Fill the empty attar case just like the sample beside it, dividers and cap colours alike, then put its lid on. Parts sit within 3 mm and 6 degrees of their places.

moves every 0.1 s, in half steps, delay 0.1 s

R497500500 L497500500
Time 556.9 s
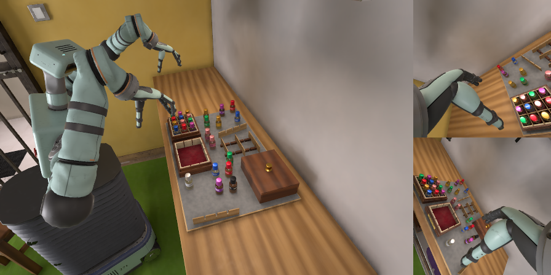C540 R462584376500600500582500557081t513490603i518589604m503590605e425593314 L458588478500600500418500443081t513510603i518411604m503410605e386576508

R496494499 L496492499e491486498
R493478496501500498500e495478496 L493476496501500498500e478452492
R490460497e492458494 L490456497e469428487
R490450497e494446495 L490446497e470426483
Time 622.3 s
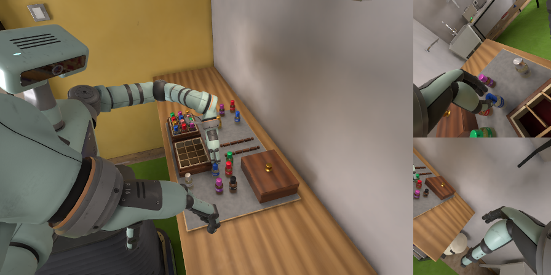C540 R487566284500600500597500526081t513490603i518589604m503590605e430574237 L500644391500600500474500597018t513476604i518446605m503446605e446610467

L500502500
L499500502500502500500
hold
hold
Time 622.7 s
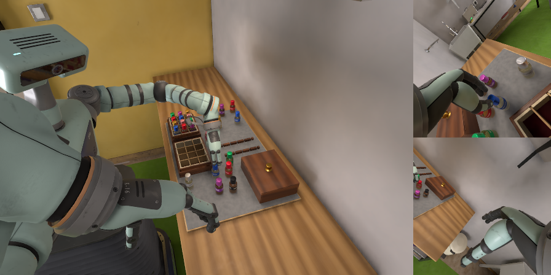C540 R487565284500600500597500526081t513490603i518589604m503590605e430574237 L501644391500600500475500597018t513476604i518446605m503446605e447610465

L497502500
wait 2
L499504502t500505500i500494500m500494500
L499508502
L499516502
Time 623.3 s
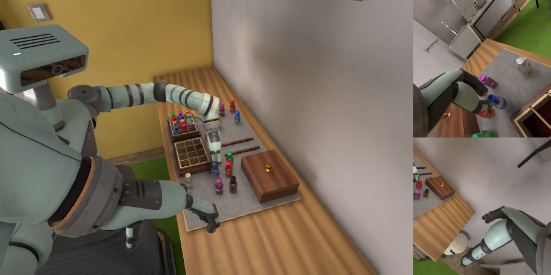C540 R487565284500600500597500526081t513490603i518589604m503590605e430574237 L501644391500600500475500597020t513477604i518444605m503444605e447610465

L499522502
L499526502
L497526500
L496516502
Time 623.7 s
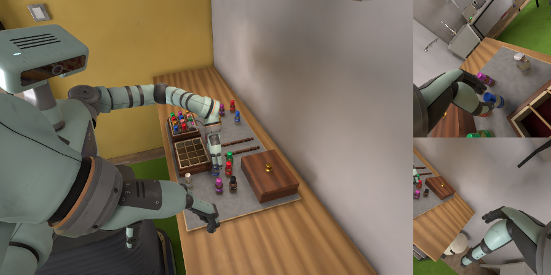C540 R487565284500600500597500526081t513490603i518589604m503590605e430574237 L501649391500600500475500597028t513481604i518440605m503440605e446613465

hold
hold
hold
Lt500496500i500505500m500504500
hold
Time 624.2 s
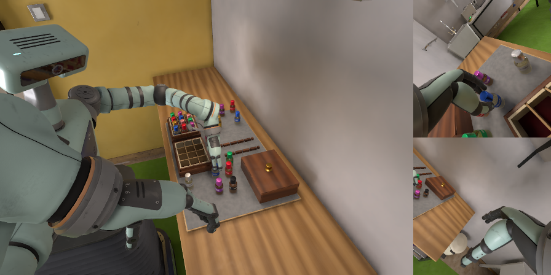C540 R487565284500600500597500526081t513490603i518589604m503590605e430574237 L501650391500600500475500597028t513481604i518440605m503440605e446614465

Li500505500m500504500
Lt500497500i500505500m500504500
Li500505500m500504500
Lt500497500i500505500m500504500
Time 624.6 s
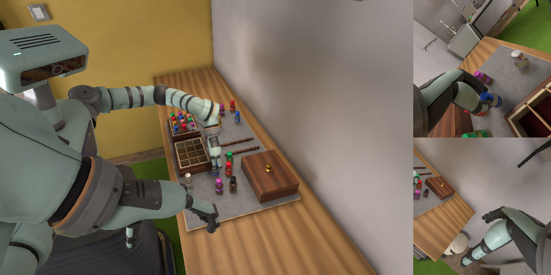C540 R487565284500600500597500526081t513490603i518589604m503590605e430574237 L501650391500600500475500597018t513476604i518446605m503445605e446614465

Lt500502501i499500500m500504501
Lt500502500m500502500
Lt500497499i500503499m500500499
Lt500495499
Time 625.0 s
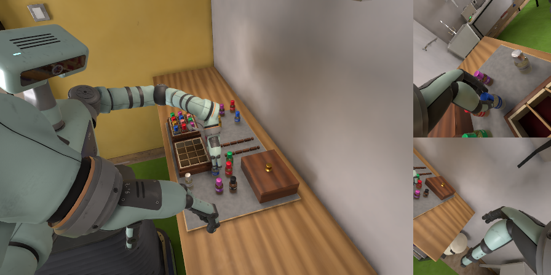C540 R487565284500600500597500526081t513490603i518589604m503590605e430574237 L501650391500600500475500597018t513478605i517447606m503448605e446614465

L497492500i500504499
L496472502
L482452506
L461440512
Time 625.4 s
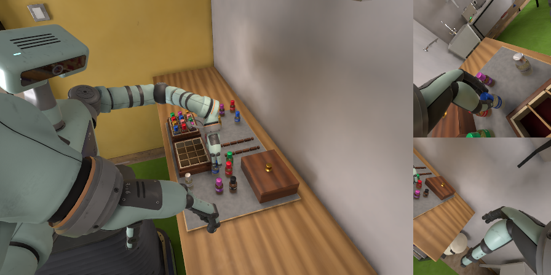C540 R487565284500600500597500526081t513490603i518589604m503590605e430574237 L500646391500600500475500597016t512477604i518449605m503447605e446612465

L442444519
L426460526500500500500
L415476530
L410484529
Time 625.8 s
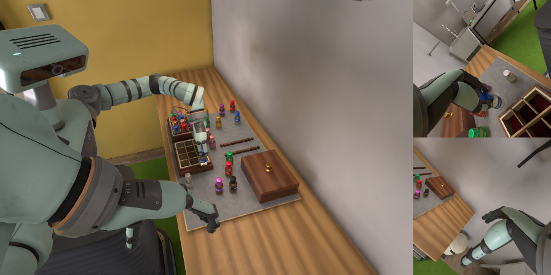C540 R487565284500600500596500526081t513490603i518589604m503590605e430574237 L487635396501600500475500597016t512477604i518449605m503447605e441605474

L420492527
L439502519
L461506512
L482504506
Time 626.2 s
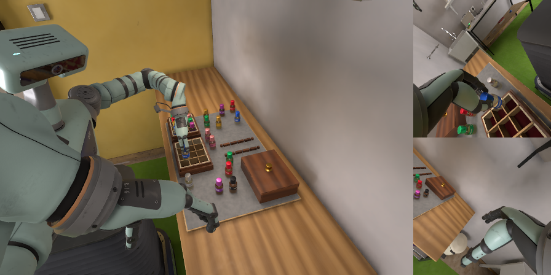C540 R487565284500600500597500526081t513490603i518589604m503590605e430574237 L472634401501600500475500597016t512477604i518449605m503447605e430603484

L494502500500500500500
hold
L499502502
Lt502496499
hold
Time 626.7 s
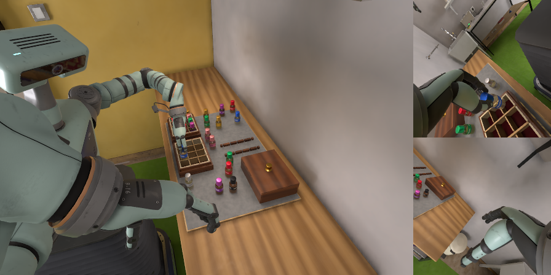C540 R487565284500600500597500526081t513490603i518589604m503590605e430574237 L471634401501600500475500597016t512477604i518449605m503447605e429602485

hold
L497512497502500501500
L495526496
L496538499
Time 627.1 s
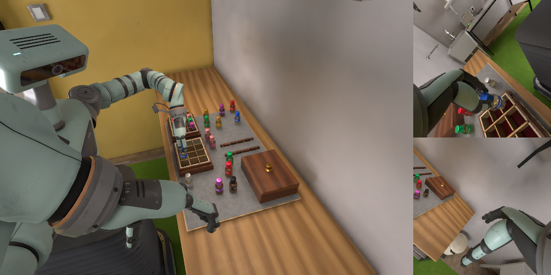C540 R487565284500600500597500526081t513490603i518589604m503590605e430574237 L471635401500600500475500597016t513476604i518448605m503447605e429603485

L497546500
L497546500
L497540500
L498528499
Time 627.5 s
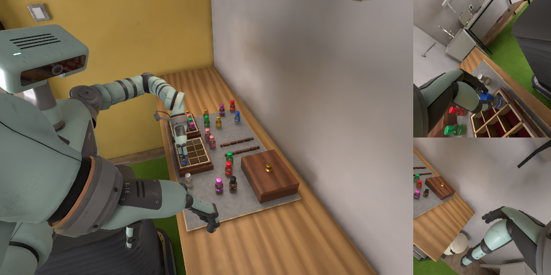C540 R487565284500600500597500526081t513490603i518589604m503590605e430574237 L470644401500600501475499597016t514476604i518448605m503447605e428609484

L498516499
Lt500497499
hold
hold
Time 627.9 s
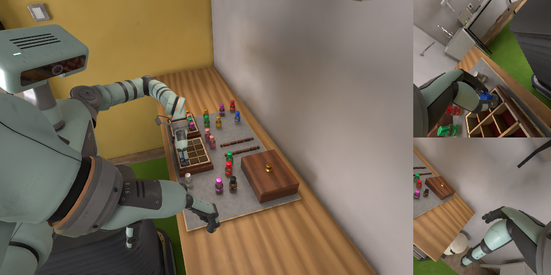C540 R487565284500600500597500526081t513490603i518589604m503590605e430574237 L470648401500600501475499597016t514477604i518448605m503447605e427611484

L499502502t500498500i500502500
L499504502t501500500i500499500
Lt500501500m500499500
Lt500502500i500498500m500498500
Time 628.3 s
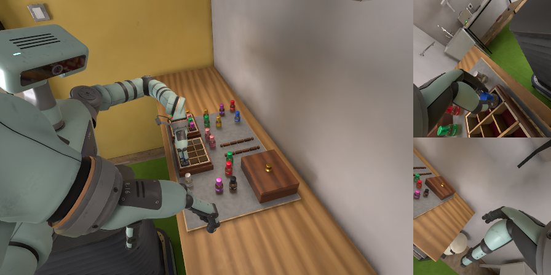C540 R487565284500600500597500526081t513490603i518589604m503590605e430574237 L470649401500600501475499597017t513477604i518448606m503447605e427611484

Lt500502500i500498500m500497500
L497498500t500503500i500497500m500496500
L499474502t500503500i500493500m500495500
L499450510500496500500i500494500
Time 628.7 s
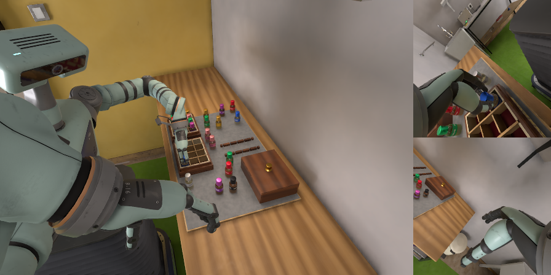C540 R487565284500600500597500526081t513490603i518589604m503590605e430574237 L470648401500600501475499597022t513479604i518446605m503444605e427611484

L508456538500488500500
L514474567500480500500t499500500m500499501
L522490589500474500500
L524500602500470500500
